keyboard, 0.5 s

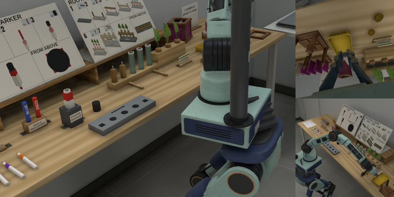R 311 676 1920, -38 84 40, -66 6 -75, 16. Base. Camera 1572, -4 47 88, 100 8 0

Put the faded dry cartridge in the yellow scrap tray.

> d23 f24 w19 k2 e10 j3 x9
